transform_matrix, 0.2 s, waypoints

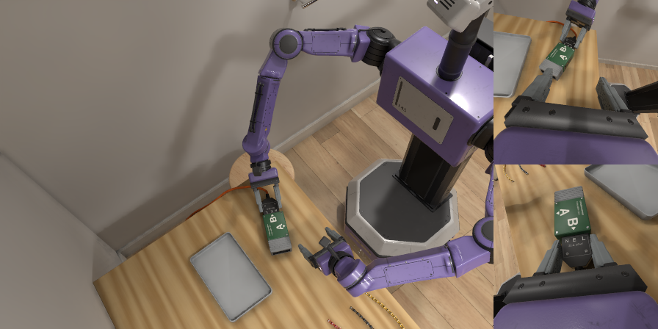R 610 -142 35, 37 74 -57, 90 -44 0, 53. L 601 76 149, -8 -81 -58, -99 11 -1, 84. Camera 910 414 1447, -21 -45 -87, -79 60 -12
right matrix: 0.247 0.897 0.367 0.610 0.509 -0.443 0.738 -0.142 0.825 0.004 -0.566 0.035; gripper: 0.053
left matrix: -0.074 -0.994 -0.077 0.601 -0.580 0.106 -0.808 0.076 0.811 -0.015 -0.585 0.149; gripper: 0.084

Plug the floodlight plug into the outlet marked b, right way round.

right matrix: 0.332 0.806 0.490 0.607 0.458 -0.592 0.663 -0.134 0.825 0.004 -0.566 0.034; gripper: 0.043
left matrix: -0.073 -0.994 -0.084 0.599 -0.580 0.111 -0.807 0.080 0.811 -0.010 -0.585 0.152
